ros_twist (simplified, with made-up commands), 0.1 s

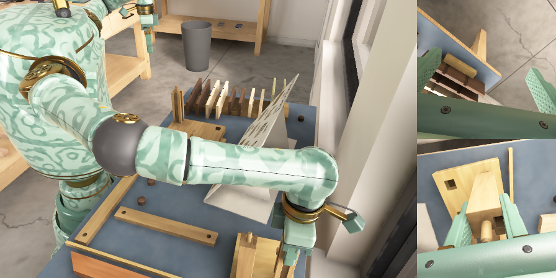R 521 -577 154, 0 0 -100, -40 -92 0, 34. L 295 346 259, 0 0 -100, 0 100 0, 110. Base. Camera 297 -881 682, 16 78 -60, 98 -19 0

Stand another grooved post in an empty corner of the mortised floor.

right_twist: {linear: {x: -0.008, y: 0.018, z: 0.201}, angular: {x: 0.00, y: 0.00, z: 0.00}}
right_gripper: {position: 0.001}
left_twist: {linear: {x: 0.000, y: 0.000, z: 0.000}, angular: {x: 0.00, y: 0.00, z: 0.00}}
left_gripper: {position: 0.110}
cmd_vel: {linear: {x: 0.000, y: 0.000}, angular: {z: 0.00}}
